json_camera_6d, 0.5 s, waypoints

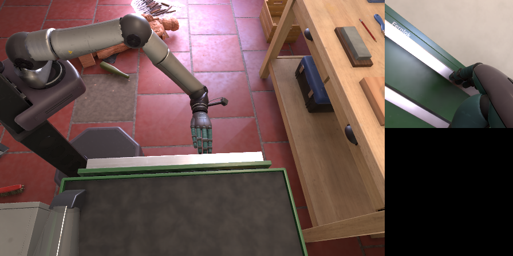R 51 74 878, 3 99 10, 6 10 -99, 96, tips 15 -12 123, 21 106 124, 4 106 126, -13 106 121, -28 105 102. Camera 1672, 3 -48 -88
{"arm": {"position": [0.051, 0.074, 0.878], "rotation": [0.998, -0.032, 0.053, 0.056, 0.103, -0.993], "gripper": 0.096, "thumb": [0.015, -0.012, 0.123], "index": [0.021, 0.106, 0.124], "middle": [0.004, 0.106, 0.126], "ring": [-0.013, 0.106, 0.121], "little": [-0.028, 0.105, 0.102]}}

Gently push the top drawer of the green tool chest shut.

{"arm": {"position": [0.052, 0.099, 0.864], "rotation": [0.998, -0.032, 0.050, 0.053, 0.107, -0.993], "gripper": 0.096, "thumb": [0.015, -0.013, 0.123], "index": [0.021, 0.105, 0.125], "middle": [0.003, 0.111, 0.125], "ring": [-0.013, 0.106, 0.122], "little": [-0.027, 0.106, 0.101]}}
